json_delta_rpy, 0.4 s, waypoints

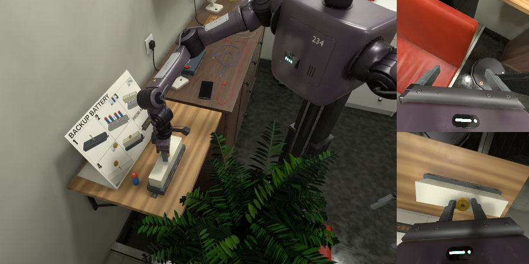R 513 -222 963, 0 0 -100, 57 82 0, 41. L 138 446 1060, 49 -28 -83, -47 -88 3, 110. Base. Camera 816 441 1879, -39 -55 -74, -83 57 1

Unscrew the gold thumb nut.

{"right": {"position": {"x": -0.4, "y": -0.1, "z": 1.0}, "rotation": {"roll": 0.0, "pitch": 0.0, "yaw": 0.1}, "grip": 0.03}, "left": {"position": {"x": -0.4, "y": -0.7, "z": 0.2}, "rotation": {"roll": 0.2, "pitch": -0.5, "yaw": -0.2}}, "base": {"forward": -0.2, "left": 0.1, "turn_left": 0.0}}
